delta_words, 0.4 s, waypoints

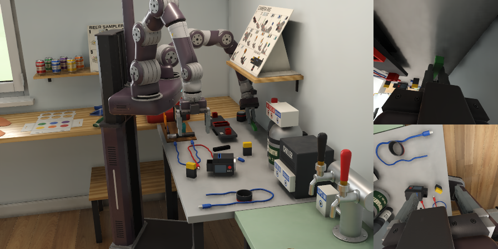R 5 533 1540, -1 100 0, -99 0 -16, 94. L 312 708 2163, 7 83 -55, 100 -3 8, 15. Base. Camera 766, -1 31 95, 100 4 0

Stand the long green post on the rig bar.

R right 0 tipaway 0 L left 89 up 95 away 54 tipaway 18 cw 19 tipright 3 close 6 B500500500
